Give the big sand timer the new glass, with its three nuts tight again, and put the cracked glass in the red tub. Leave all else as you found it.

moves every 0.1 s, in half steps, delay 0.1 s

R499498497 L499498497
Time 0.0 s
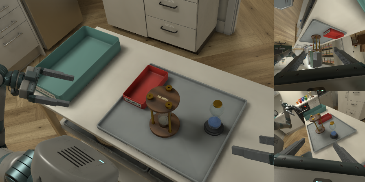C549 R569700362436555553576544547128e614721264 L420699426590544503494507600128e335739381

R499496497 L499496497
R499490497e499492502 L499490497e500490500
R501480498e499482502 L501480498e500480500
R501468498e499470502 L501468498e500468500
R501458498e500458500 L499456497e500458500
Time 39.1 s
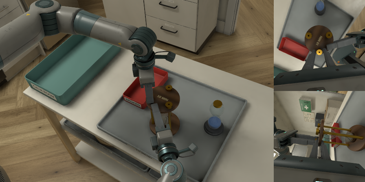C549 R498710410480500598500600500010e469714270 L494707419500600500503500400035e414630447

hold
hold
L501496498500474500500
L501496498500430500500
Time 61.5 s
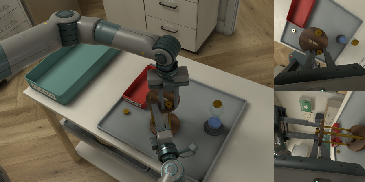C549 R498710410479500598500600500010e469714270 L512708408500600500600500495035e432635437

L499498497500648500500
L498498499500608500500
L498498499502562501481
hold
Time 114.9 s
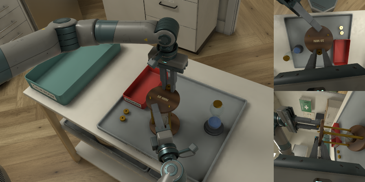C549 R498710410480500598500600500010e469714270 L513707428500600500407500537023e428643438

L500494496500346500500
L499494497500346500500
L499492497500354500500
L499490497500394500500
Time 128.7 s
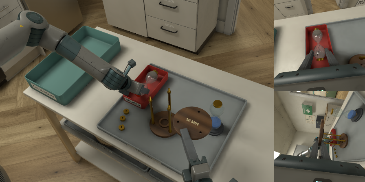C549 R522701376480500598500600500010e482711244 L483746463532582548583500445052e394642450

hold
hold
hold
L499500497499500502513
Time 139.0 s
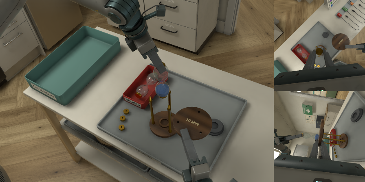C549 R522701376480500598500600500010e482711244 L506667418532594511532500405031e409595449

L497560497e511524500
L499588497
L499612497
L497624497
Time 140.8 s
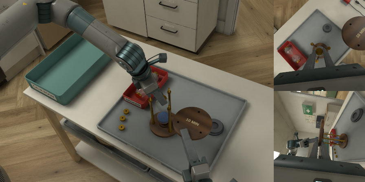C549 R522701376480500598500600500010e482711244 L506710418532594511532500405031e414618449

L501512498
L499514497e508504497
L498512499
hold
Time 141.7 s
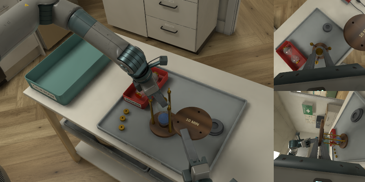C549 R522701376480500598500600500010e482711244 L506714418532594511532500405031e415619449

hold
hold
L497496497
L493486495
L487470495500496500500
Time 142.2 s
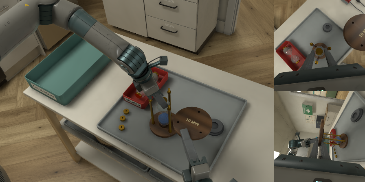C549 R522701376480500598500600500010e482711244 L506714418532594510532500405043e415619449

L473440492494478500500
L457420490485454499500
L435426490473424498500
L416452491465398497500
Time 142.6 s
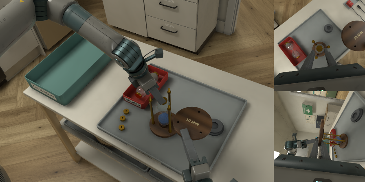C549 R522701376480500598500600500010e482711244 L502705417531594511545495411043e412616450

L399476496460376498500e428512520
Re499504508 L388492496458364499500e422516519
L384500496457358501500e419522516
R498498499 L386508497459354501500e420524514
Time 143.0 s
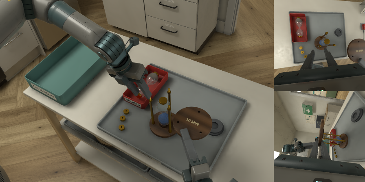C549 R522701376480500598500600500010e482711244 L486701416526596509590480461043e400617453

R493496508 L396518497463352501500e427528511
R484496520 L407532497464350504500e440536505
R466496543 L422546496469350503500e454540502
R452498565 L435560497471350504497e467548498
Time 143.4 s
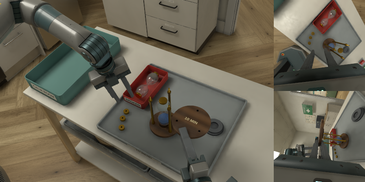C549 R520701378480500598500600500010e481712245 L470704416519598507588480542043e388621455

R439498586 L449578498473350505500e481552495
R431498596 L465592497476350506500
R427496601 L477604498478348507500
R427496601 L486614497482350508496
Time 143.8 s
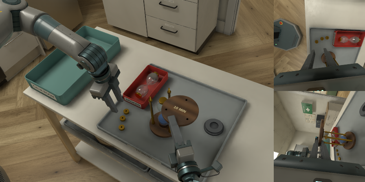C549 R511701392480500598500600500010e478713254 L462717416511599504528493596040e383629455

R432494594 L493616495486352508500
R439496582 L495616496488358508500e522580476
R454504558 L496602494493372508500e519570477
R472512534 L495586496495392507500e516556480
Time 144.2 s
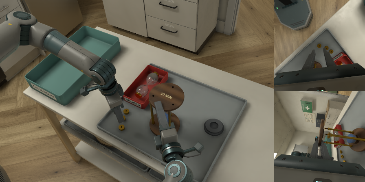C549 R500701407480500598500600500010e474713265 L461735416504600501450501587036e385642452

R486512514 L498560495498422506500e513544483
L497540497499446504500e507532488
L499522497499470502500e505518493
hold
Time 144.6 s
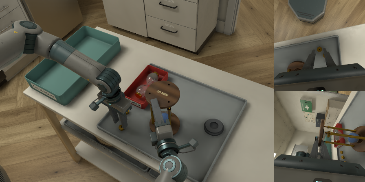C549 R498703410480500598500600500010e472713269 L461746416500600500418500558036e387650449

R499498497
hold
hold
R501500496502500501500 L499508497
R501504496 L500518496
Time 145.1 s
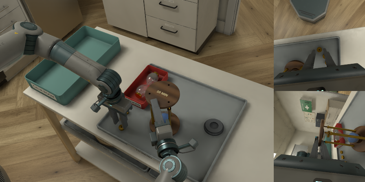C549 R498703410480500598500600500010e472713269 L461747416500600500416500554036e388651449

R501508496 L498530495
R499510497 L499532497
R499510497 L499530497
R499510497 L499522497
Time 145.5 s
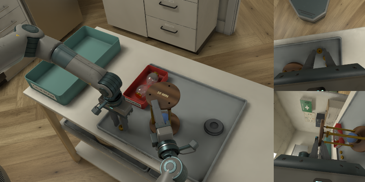C549 R498705410480500598500600500010e472713269 L461751416500600500416500555036e388653448

R499506497 L499514497
hold
hold
hold
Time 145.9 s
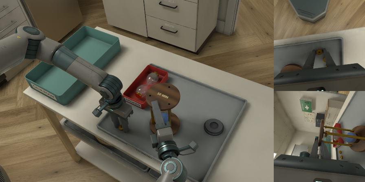C549 R498706410480500598500600500010e471713269 L461754416500600500416500555036e388654447

L500498496501500498480
hold
hold
hold
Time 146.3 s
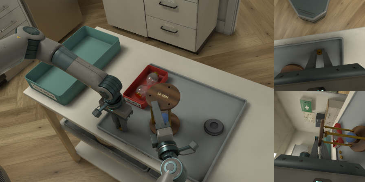C549 R498706410480500598500600500010e471713269 L461754416501600500416500555023e388655447

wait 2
R499504497 L499484497
R499510497 L499466497500498500500
R499514497 L500432500500486500500
R499514497 L501400498500470500500
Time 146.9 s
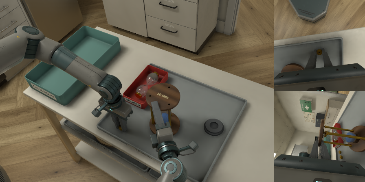C549 R498707410480500598500600500010e471713269 L461752416501600500416501554023e388654447

R500514496 L498370499499454502500e490448520
R500512496 L497352497499444502500e494438521
L499342497499440502500
R499502497 L501338496499436502500
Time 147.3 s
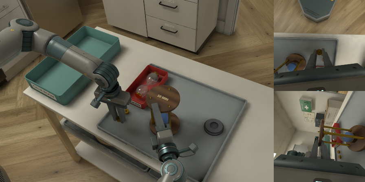C549 R498710410480500598500600500010e470714270 L461735416501600500407501536023e385647450

L513340499499432502500
L531346503499428502500
L564368512500422500500
R499498497499500502500 L598394518500420500500e590462494
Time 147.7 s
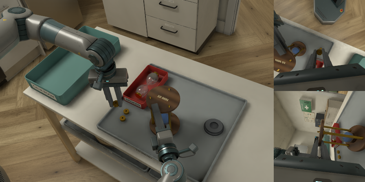C549 R498710410480500598500600500010e470714270 L462710416501600500400501500023e386637453

L627432525500422500500
L646460528500428500500
L654482529502432501500
L656492530503436499500
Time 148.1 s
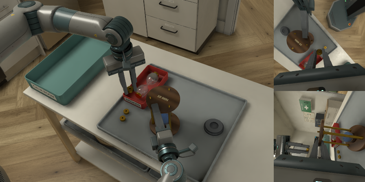C549 R498710410480500598500600500010e470714270 L480696420500600499409500458023e401633451

L648496529503440499500
L634498525503446497500
L604498520503458497500
L574500513503470497500
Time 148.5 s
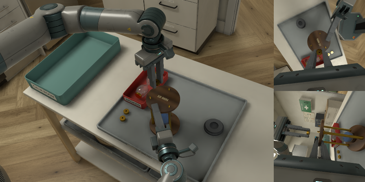C549 R498710410480500598500600500010e470714270 L504695425499600499429499430023e422633444

L542498508
L520498503501492498500
L506498500
hold
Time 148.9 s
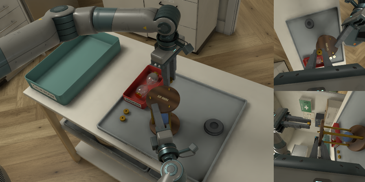C549 R498710410480500598500600500010e470714270 L513695427500600500438500421023e429632440

hold
L496508499
L496520500
L493538502
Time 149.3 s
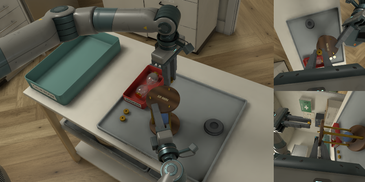C549 R498710410480500598500600500010e470714270 L514696427500600500439500421023e429633440

L492546503
L493544502
L496534500
L498522499
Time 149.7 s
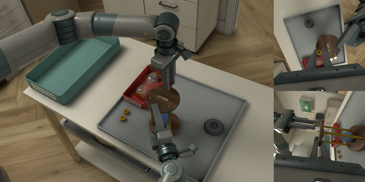C549 R498710410480500598500600500010e470714270 L513703428500600500439500421023e428636440

L499518497
L499516497
L499514497
hold
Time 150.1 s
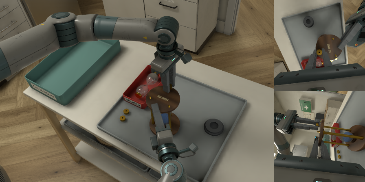C549 R498710410480500598500600500010e470714270 L513707428500600500439500421023e428638439

hold
L499500497
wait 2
L499500497500546500500
L499500497500594500500
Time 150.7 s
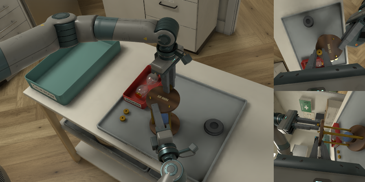C549 R498710410480500598500600500010e470714270 L513707428500600500438500422023e428638439

L499500497500632500500
L499500497502648501500
L499500497502652501500
L499500497500654500500
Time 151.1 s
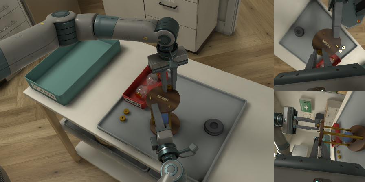C549 R498710410480500598500600500010e470714270 L513707428500600500402500478023e428637439

L499500497500654500500
L499500497500654500500e506482500
L499500497500654500500
L499500497500654500500
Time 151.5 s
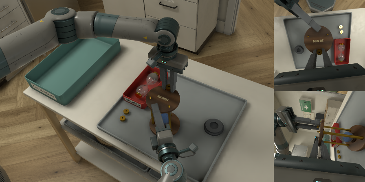C549 R498710410480500598500600500010e470714270 L513707428500600500419500559023e428634440

L499500497500654500500
L499500497500654500500
L499500497500654500500
L499500497500654500500
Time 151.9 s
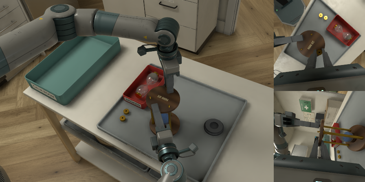C549 R498710410480500598500600500010e470713270 L513707428500600500490500600023e429632440

L499500497500654500500
L499500497500654500500
L499500497500654500500
L499500497500654500500
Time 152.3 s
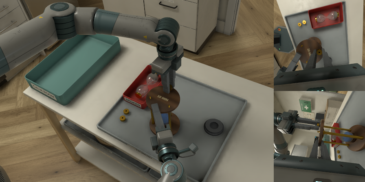C549 R498710410480500598500600500010e470713270 L513707428500600500568500573023e429630440

L499500497500654500500
L499500497500654500500
L499500497500654500500
L499500497500654500500
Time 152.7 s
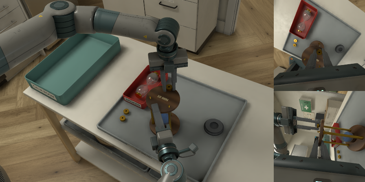C549 R498710410480500598500600500010e470713270 L513707428500600500600500498023e429629441

L499500497500654500500
L499500497500654500500
L499500497500654500500
L499500497500646500500
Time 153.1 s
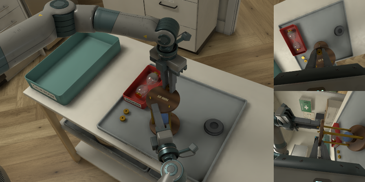C549 R498710410480500598500600500010e470713270 L513707428500600500565500424023e429628441

L499500497500606500500
L499500497500562500500
hold
hold
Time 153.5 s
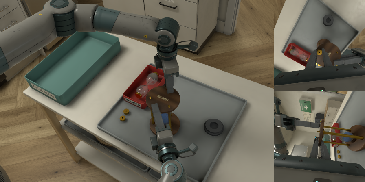C549 R498710410480500598500600500010e470713270 L513707428500600500514500401023e429627441

hold
hold
L499500497500498500512
hold
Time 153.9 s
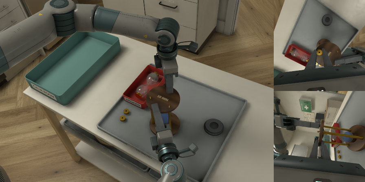C549 R498710410480500598500600500010e470713270 L513707428500600500512500401023e429627441

hold
hold
L500498496500492500500
L499498497500454500500e508498497
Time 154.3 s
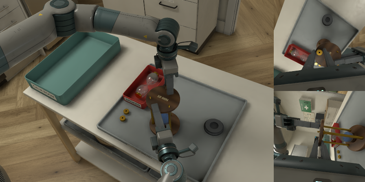C549 R498710410480500598500600500010e470713270 L513708428500600500513500401035e429627441

L499498497500408500500
L499498497501372498500
L499496497501356498500
L499498497500350500500
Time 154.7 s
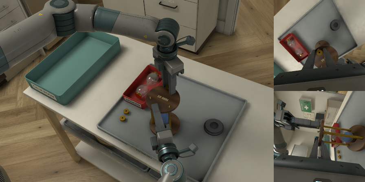C549 R498710410480500598500600500010e470714270 L513708428500600500557500418035e429627441

L499498497500346500500
L499498497500346500500
L500496496500346500500
L499496497500346500500
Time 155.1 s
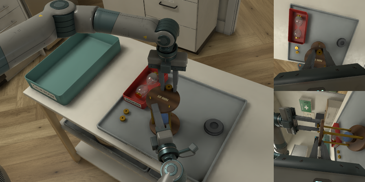C549 R498710410480500598500600500010e470714270 L513708428500600500599500488035e429628441

L499498497500346500500
L499498497500346500500
L499498497500346500500
L499498497500346500500
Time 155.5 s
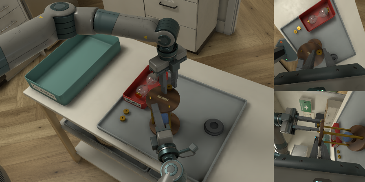C549 R498710410480500598500600500010e470714270 L513708428500600500575500566035e429630440

L499498497501346498500e501506498
L501496498501346498500
L499496497501346498500
L499496497500346500500
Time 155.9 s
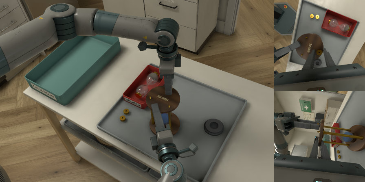C549 R498710410480500598500600500010e470714270 L513708428500600500500500600035e429631440

L499498497500346500500
L499498497500348500500
L500498496500348500500
L499498497500346500500
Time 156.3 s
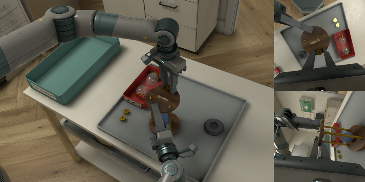C549 R498710410480500598500600500010e470714270 L513708428500600500425500566035e428633440

L501496498500346500500
L499498497500346500500
L499498497500346500500
L499498497500346500500
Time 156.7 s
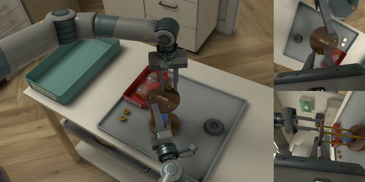C549 R498710410480500598500600500010e470714270 L513708428500600500401500488035e428635440

L499498497500354500500
L499498497500394500500
L497498497500438500481
hold
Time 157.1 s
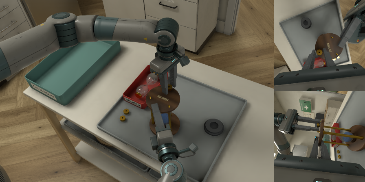C549 R498710410480500598500600500010e470714270 L513708428500600500434500425035e428638439

hold
hold
L499498497500508500500
L499498497502548501500
